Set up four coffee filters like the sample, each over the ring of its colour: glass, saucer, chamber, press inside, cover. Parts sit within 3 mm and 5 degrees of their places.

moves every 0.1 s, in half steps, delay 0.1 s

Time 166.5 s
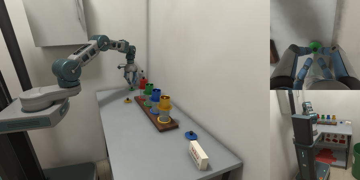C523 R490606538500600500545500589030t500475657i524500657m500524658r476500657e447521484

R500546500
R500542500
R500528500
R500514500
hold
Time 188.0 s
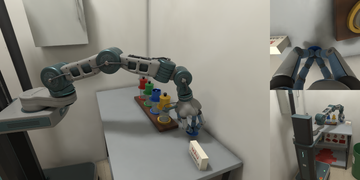C523 R564605388528596501564481574012t500486657i513500657m500516657r482500657e475526398

R487394517t500507496i488500493m499487493r514500493
R482394526t500508496i487500493m499486493r515500492
R475398534m499486493
R466408547m499486493r516500492
R457420558m499486493
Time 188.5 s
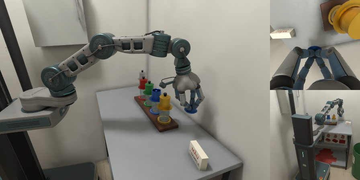C523 R559577395528596501564480575011t500486657i513500657m500516657r483500657e468511402

R450434570m499486493
R442450579m499487493
R439468583m498487493
R435484588m498486493
R435498590m498486493e445462535
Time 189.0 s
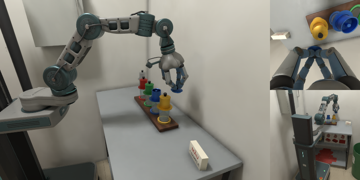C523 R545564414528596501564480574011t500486657i513500657m500516657r483500657e452495413

R435506590m498486493
R441518581m498486493
R448528575m498486493
R466538547m498486493
R486538519m498486493
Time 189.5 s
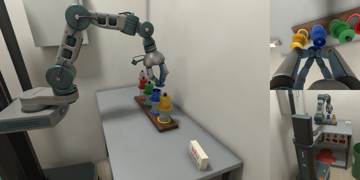C523 R529568436528596501564480575011t500486657i513500657m500516657r483500657e442489421

R498524502m498486493
R500508502m498486493
Rm498486493
Rm498486493
Rm498486493
